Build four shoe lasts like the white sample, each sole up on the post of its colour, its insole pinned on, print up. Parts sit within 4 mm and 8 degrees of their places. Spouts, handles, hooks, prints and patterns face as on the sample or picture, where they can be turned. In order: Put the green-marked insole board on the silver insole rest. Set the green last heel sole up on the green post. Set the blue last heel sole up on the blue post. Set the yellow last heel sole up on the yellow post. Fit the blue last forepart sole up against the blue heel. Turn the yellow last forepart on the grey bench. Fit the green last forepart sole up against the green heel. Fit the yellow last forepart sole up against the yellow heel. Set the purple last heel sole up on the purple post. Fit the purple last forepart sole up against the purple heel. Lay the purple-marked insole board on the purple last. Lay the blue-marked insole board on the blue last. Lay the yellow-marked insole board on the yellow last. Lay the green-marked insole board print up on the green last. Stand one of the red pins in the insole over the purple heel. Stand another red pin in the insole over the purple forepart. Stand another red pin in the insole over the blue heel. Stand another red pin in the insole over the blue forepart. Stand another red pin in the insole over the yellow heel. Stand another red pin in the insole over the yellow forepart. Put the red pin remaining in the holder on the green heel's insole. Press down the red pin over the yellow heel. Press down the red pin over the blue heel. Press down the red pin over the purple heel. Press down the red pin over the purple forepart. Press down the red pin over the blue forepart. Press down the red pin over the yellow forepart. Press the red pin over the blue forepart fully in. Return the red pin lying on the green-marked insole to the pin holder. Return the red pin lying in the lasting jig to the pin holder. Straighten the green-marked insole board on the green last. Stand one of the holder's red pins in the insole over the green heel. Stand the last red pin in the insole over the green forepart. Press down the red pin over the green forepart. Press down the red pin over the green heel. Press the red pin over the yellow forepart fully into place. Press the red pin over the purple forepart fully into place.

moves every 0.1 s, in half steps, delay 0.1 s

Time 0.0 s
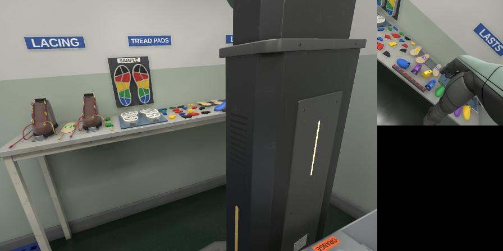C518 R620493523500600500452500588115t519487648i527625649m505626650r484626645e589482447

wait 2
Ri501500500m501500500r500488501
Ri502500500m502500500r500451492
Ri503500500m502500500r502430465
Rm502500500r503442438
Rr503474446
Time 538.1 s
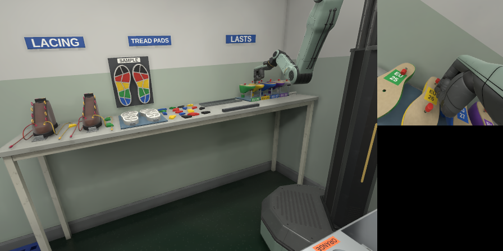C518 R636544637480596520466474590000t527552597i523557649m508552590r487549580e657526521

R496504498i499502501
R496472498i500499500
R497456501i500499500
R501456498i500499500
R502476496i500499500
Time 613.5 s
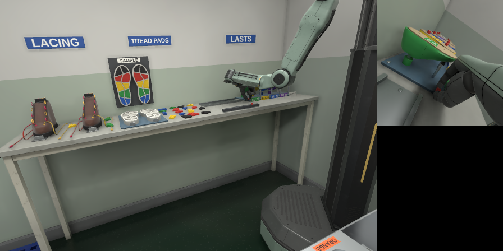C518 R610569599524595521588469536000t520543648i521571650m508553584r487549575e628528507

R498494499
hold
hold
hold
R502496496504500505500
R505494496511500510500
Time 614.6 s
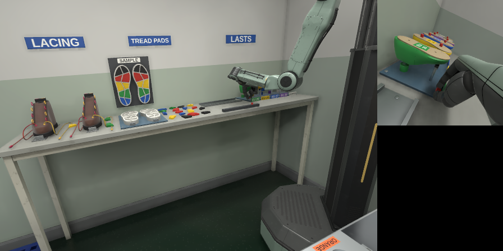C518 R611566598511594534592477533000t520543648i521571650m508553584r487549575e635531500

R512496495526498520500
R514500494530498520500
R515504497532500521500
R515506497534500522500
R513506496535498523500
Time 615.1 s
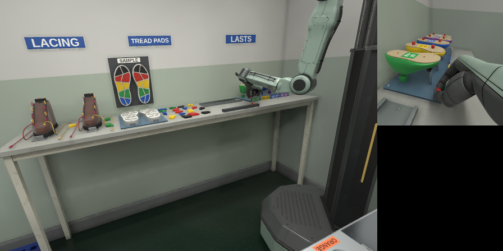C518 R614565597495584554594486530000t520543648i521571650m508553584r487549575e646535488

R513506496535498523500
R513504498534500522500
R513506498531500518500
R510506498527498517500
R505504498517498511500
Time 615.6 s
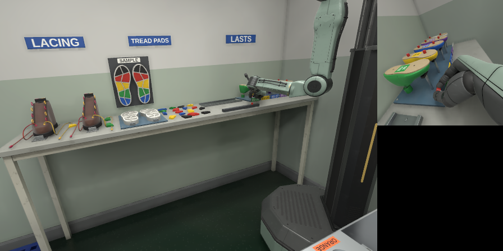C518 R617565597479560577596497528000t520543648i521571650m508553584r487549575e656536476

R505502496506500505500
R505500496
R503500495
R503500495498500499500
R503498495496500498500
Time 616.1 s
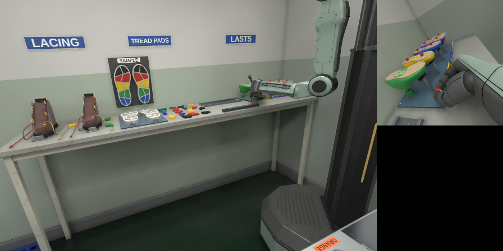C518 R618565597475549583596501528000t520543648i521571650m508553584r487549575e658536473

R503498495495500497500
R500496496492500498500
R500496496492500498500t501502500i500497499m500500499r500501499
R502498496495500497500
R502498496495500497500
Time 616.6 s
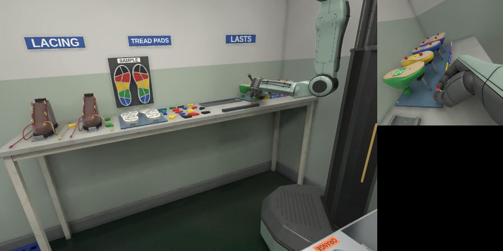C518 R619565595476555580596501528000t520543648i521571650m508553584r487549575e659536472

R502498496494500499500
R501498498
hold
hold
R497492496
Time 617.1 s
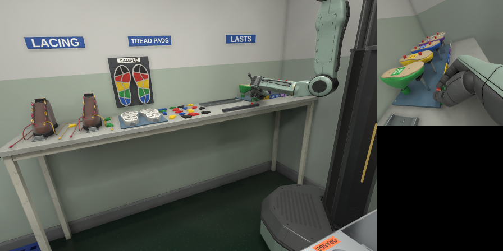C518 R619564594476558578596501528000t520542649i521570650m508553583r487550574e659536472

R497486494
R494484490
R490484485
R479488475501498498500
R468490465501496498500
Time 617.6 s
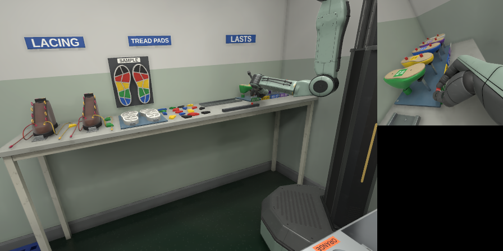C518 R617561592476558578596501528000t520542649i521570650m508553583r487550574e659535472

R460492456500496500500
R456494450499494502500
R454496449500494500500
R453496448500494500500
R454498446
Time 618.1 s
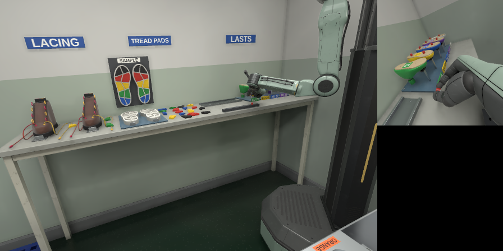C518 R607559580474557578595500532000t520542649i521570650m508553583r487550574e662535472

R455500447500496500500
R455504447502494501500
R456506446503496504500
R456508446503498504500
R456510446504496502500
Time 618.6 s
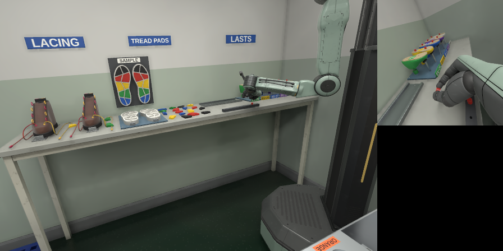C518 R594559565470556578593500536000t520542649i521570650m508553583r487550574e662535474

R454512445504496502500
R456510446504498502500
R462510451504498502500
R469512461
R481518476501498503500
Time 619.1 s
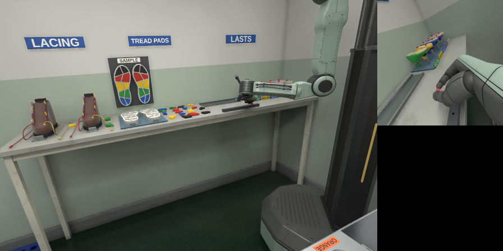C518 R582561550468552579593500537000t520542649i521570650m508553583r487550574e658536477

R492520489
R499522497
R501518498502500501500
R502512496
R501504494
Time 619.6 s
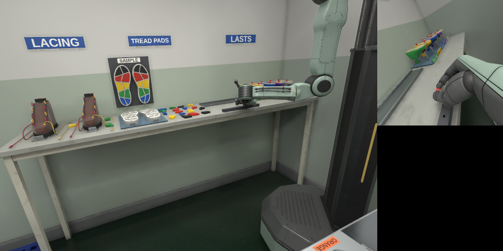C518 R580567547467550580593501538000t520542649i521570650m508553583r487550574e656536477

R501502494
R503500495498500499500
R503498495496500498500
R503498495496500498500
R502498496495500497500
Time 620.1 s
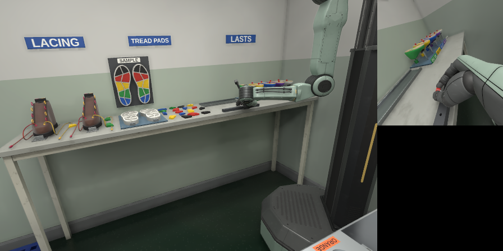C518 R580567545467551579593501538000t520542649i521570650m508553583r487550574e657536477

R502496496495500497500
R503496495495500497500
R503498495495500497500
hold
hold
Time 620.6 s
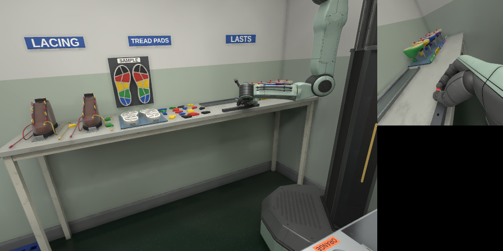C518 R581567544468555577592500538000t520542649i521570650m508553583r487550574e657536477

hold
R500490500
R500482500
R500476500
R501474503496498498500
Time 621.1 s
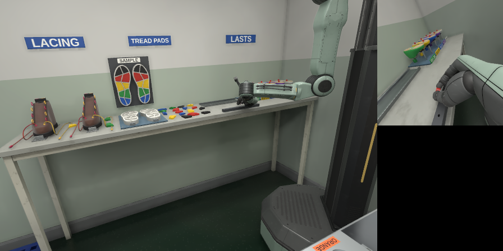C518 R581565544468556577592500538000t520542649i521570650m508553583r487550574e657536477

R499478511489494494500
R497482519481490488500
R496486529472486481500
R496490538465480477500
R495494545459474479500
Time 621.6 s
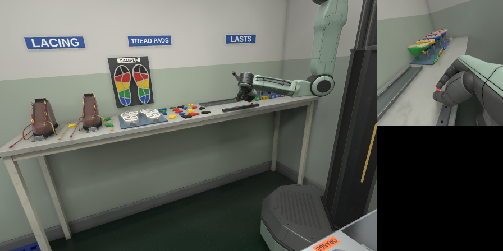C518 R581560546468566568590499543000t520542649i521570650m508553583r487550574e656536477

R496496547458470480500
R496496550459466483500
R495496552460462486500
R496498555463458492500
R495500556468456497500
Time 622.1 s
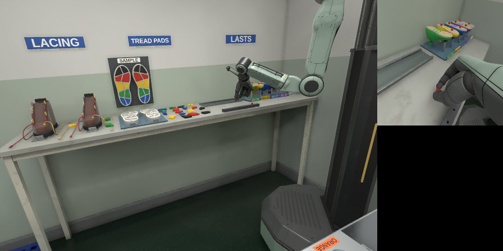C518 R580560559470593523572507569000t520542649i521570650m508553583r487550574e648535481

R496500555472454501500
R495502556477450506500
R497502557484448510500
R497502557493448514500
R495504556501448519500t500504499i500498500
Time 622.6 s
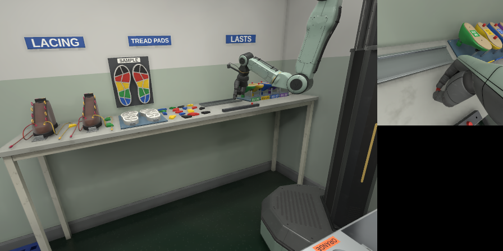C518 R578560573466593483534529590000t520542649i521570650m508553583r487550574e642534493

R495504556509448523500
R497504553517452523500
R496504550525456522500
R496504546530462520500
R497504541533470519500
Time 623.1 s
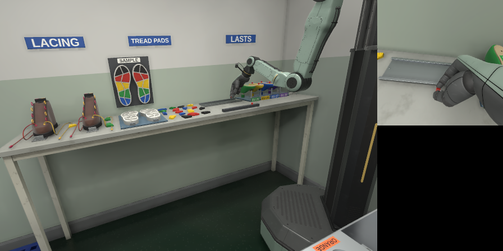C518 R577561588460588474483521596000t520543648i521571650m508553583r487550574e644533500

R497508528527480514500
R498512517518488509500
R499520506511496506500
R498526499504500502500
R499526497
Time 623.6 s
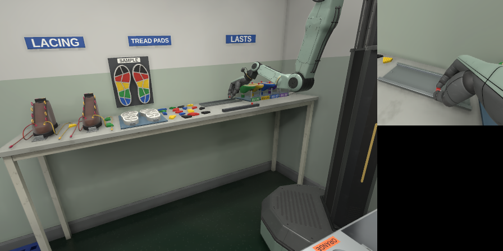C518 R576562595454587484465498594000t520543648i521571650m508553583r487550574e647533499

R498520499
R500512500
hold
hold
hold
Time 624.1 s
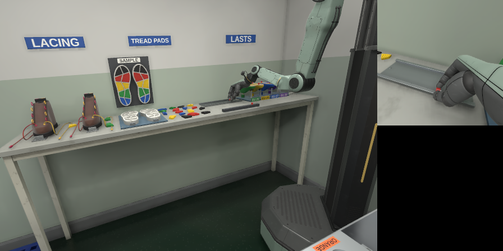C518 R576567595454587485465498594000t520543648i521571650m508553583r487550574e647533498

R498504499
R499506497
R501506498
R500506500t500502499i500498499
Rt500501500i500499500
R500502500t500499500i500501500
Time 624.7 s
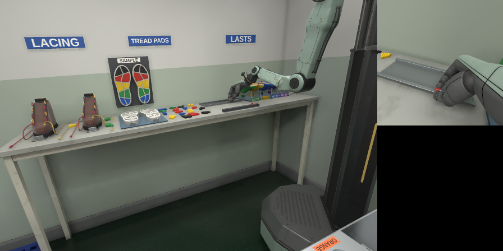C518 R576569595454587485465498594000t520543648i521571650m508553583r487550574e647534497

R500502500
Rt500499500i500501500
Rt500499500i500502500
Rt500498500i499503500
Rt500498500m500500501r500500501
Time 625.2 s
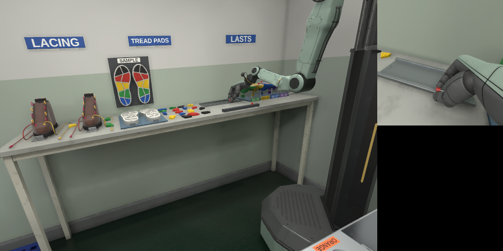C518 R576569595454587485465498594002t520541649i521572650m508553583r487550574e647534497

Rt500498500i500501500m500500503r500499503
Rm500499504r500499504
Rm500499504
Rm500500503r500500502
hold
